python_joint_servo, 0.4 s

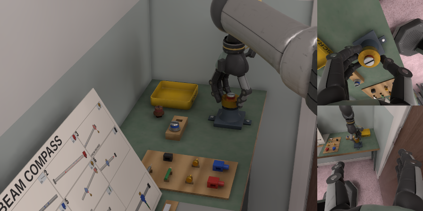R joints -5 56 44 137 -79 8 173, 463 -298 296, 65 58 -50, 68 -74 2, 126, tips 0 -75 145, 23 74 147, 0 74 147, -23 74 147. L joints 93 1 -107 47 -80 14 150, 654 53 75, 0 0 -100, -97 -23 0, 50, tips 0 32 144, 23 -28 145, 0 -36 146, -23 -27 146. Torso joints 704. Base. Camera -457 796 778, 80 -37 -48, -43 -90 -2
right.servo_j([-0.080, 0.973, 0.760, 2.388, -1.385, 0.141, 3.017])
right.gripper.move(0.126)
right.move_thumb(0.000, -0.075, 0.145)
right.move_index(0.023, 0.074, 0.147)
right.move_middle(0.000, 0.074, 0.147)
right.move_ring(-0.023, 0.074, 0.147)
left.servo_j([1.624, 0.021, -1.868, 0.822, -1.388, 0.238, 2.619])
left.gripper.move(0.050)
left.move_thumb(0.000, 0.032, 0.144)
left.move_index(0.023, -0.028, 0.145)
left.move_middle(0.000, -0.036, 0.146)
left.move_ring(-0.023, -0.027, 0.146)
torso.move(0.704)
base.move(0.000, 0.000, 0.000)

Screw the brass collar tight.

right.servo_j([-0.082, 0.970, 0.758, 2.388, -1.385, 0.138, 3.013])
left.servo_j([1.699, 0.011, -2.063, 0.901, -1.256, 0.397, 1.874])
left.gripper.move(0.034)
left.move_thumb(0.000, 0.009, 0.138)
left.move_index(0.023, -0.018, 0.144)
left.move_middle(0.000, -0.020, 0.143)
left.move_ring(-0.023, -0.018, 0.143)
torso.move(0.705)
